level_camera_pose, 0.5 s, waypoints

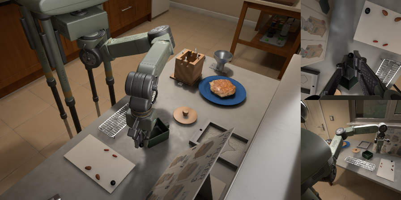R -23 620 470, 0 100 -1, -95 0 32, 14. Base. Camera 711, 1 67 74, 100 -1 0
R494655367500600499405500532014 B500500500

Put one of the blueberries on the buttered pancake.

R529648400500600500405500532011
